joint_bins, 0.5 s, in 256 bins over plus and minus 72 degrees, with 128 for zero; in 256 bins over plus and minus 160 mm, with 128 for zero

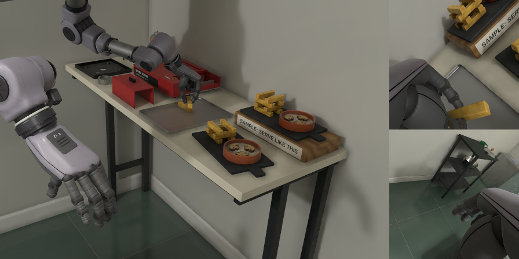R joints 3 27 114 23 -78 11, 491 -382 219, 0 0 -100, 100 0 0, 96, tips 15 -12 123, 26 105 124, 5 106 125, -16 106 122, -40 102 103. L joints -24 22 110 -13 -66 64, 331 442 83, -1 0 -100, -67 -75 0, 3, tips 15 -32 124, 21 -58 125, 5 -44 67, -12 -41 60, -27 -38 54. Torso joints 642. Base. Camera 884 -860 652, -34 83 -44, 92 40 5

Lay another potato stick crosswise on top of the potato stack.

128 128 128 128 128 128 255 128 128 128 128 128 128 128 128 128 128 128 128 128 128 128 155 125 121 173 136 39 0 128 128 128 128 128 128 128 128 128 128 128 128 128 128 128 128 128 128 128
